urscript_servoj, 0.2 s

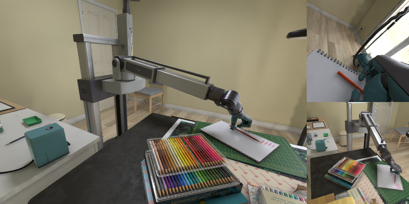R joints 12 81 312 39 -64 -73, 885 -55 23, 4 4 -100, 65 76 6, 7, tips 17 29 104, 18 66 105, 7 36 87, -9 31 78, -18 32 70. Torso joints 606. Camera 787 -888 412, -44 84 -32, 88 47 2
servoj([0.2021, 1.4056, 0.312, 0.6741, -1.1144, -1.2793])
rq_move(237)
set_thumb([0.017, 0.029, 0.104])
set_index([0.018, 0.066, 0.105])
set_middle([0.007, 0.036, 0.087])
set_ring([-0.009, 0.031, 0.078])
set_little([-0.018, 0.032, 0.070])
set_torso([0.606])

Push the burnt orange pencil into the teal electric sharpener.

servoj([0.2029, 1.3981, 0.313, 0.6767, -1.1089, -1.2852])
set_index([0.017, 0.066, 0.105])
set_ring([-0.009, 0.032, 0.077])
set_little([-0.018, 0.032, 0.071])
